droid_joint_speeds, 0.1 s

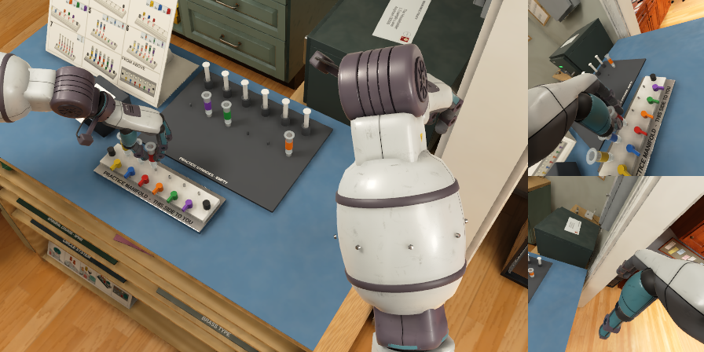R joints 114 31 -47 91 57 -109 42, 792 -155 492, 0 0 -100, 100 0 0, 119, tips 21 -14 152, 30 130 154, 6 130 155. L joints 128 84 -113 123 73 -46 22, 605 376 101, -1 0 -100, -92 38 1, 6, tips 22 -45 153, 34 -72 155, 9 -72 154. Torso joints 473. Base. Camera 285 -440 1189, 36 44 -82, 76 -65 -2

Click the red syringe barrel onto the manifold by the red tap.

[0.00, 0.00, 0.00, 0.01, 0.00, -0.01, 0.01, 0.00, 0.000, 0.000, 0.000, 0.000, 0.000, 0.000, 0.000, 0.000, 0.000, -0.03, 0.05, -0.01, 0.01, 0.00, 0.12, -0.02, 1.00, 0.000, 0.000, 0.000, 0.000, 0.000, 0.000, 0.000, 0.000, 0.000, 0.000, 0.000, 0.000, 0.00]
